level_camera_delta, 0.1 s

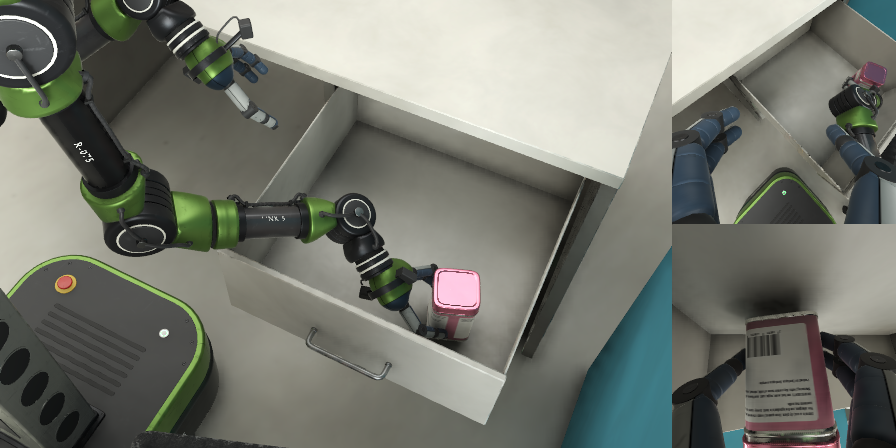R 177 1151 603, 78 61 -14, 17 0 99, 67, tips 0 -41 144, 12 43 147, -12 44 147. L -123 869 843, 58 80 15, 25 0 -97, 94, tips 0 56 146, 12 -56 146, -12 -55 147. Camera 1213, -1 83 56, 100 1 0

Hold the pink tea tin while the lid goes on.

R531522475500507501486t500534490i500472494m500470494 L495502503501500498500t500500500i500500500m500500500
